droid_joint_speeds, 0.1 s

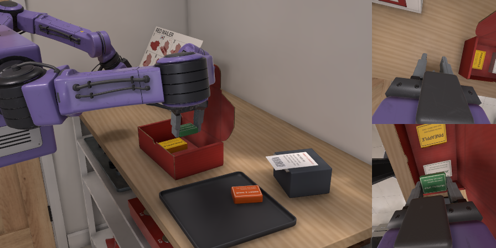R joints 98 40 76 100 -55 -84 -5, 507 -102 123, 1 20 -98, 100 -7 -1, 59. L joints 119 66 54 127 -95 -70 84, 509 241 144, 50 -3 -86, -6 -100 0, 36. Torso joints 797. Base. Camera -73 -1025 596, 49 78 -39, 84 -54 -3

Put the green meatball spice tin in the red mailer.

[-0.35, -0.14, -0.03, -0.21, -0.34, 0.25, -0.22, 0.40, 0.03, 0.02, 0.01, 0.00, 0.05, -0.01, -0.04, 0.62, -0.014, 0.000, 0.000, 0.00]
